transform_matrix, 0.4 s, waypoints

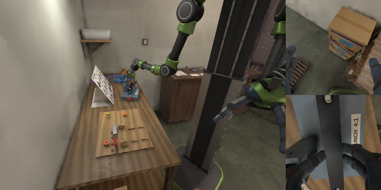R 135 -719 106, -1 1 -100, -66 75 2, 23, tips 0 -20 145, 12 21 146, -12 21 146. L 502 239 382, 64 0 -77, 0 -100 0, 126, tips 0 75 145, 12 -74 147, -12 -74 147. Base. Camera 890 239 618, -62 -64 -45, -73 69 2
right matrix: -0.748 -0.663 -0.015 0.135 -0.664 0.748 0.014 -0.719 0.002 0.020 -1.000 0.106; gripper: 0.023; thumb: 0.000 -0.020 0.145; index: 0.012 0.021 0.146; middle: -0.012 0.021 0.146
left matrix: 0.771 0.002 0.637 0.502 -0.001 -1.000 0.004 0.239 0.637 -0.004 -0.771 0.382; gripper: 0.126; thumb: 0.000 0.075 0.145; index: 0.012 -0.074 0.147; middle: -0.012 -0.074 0.147
base: 0.000 0.000 0.000

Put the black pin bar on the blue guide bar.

right matrix: -0.748 -0.664 -0.014 0.135 -0.664 0.748 0.013 -0.719 0.002 0.019 -1.000 0.106; gripper: 0.032; thumb: 0.000 -0.025 0.145; index: 0.012 0.026 0.147; middle: -0.012 0.026 0.147
left matrix: 0.771 0.002 0.637 0.502 0.000 -1.000 0.003 0.239 0.637 -0.002 -0.771 0.382
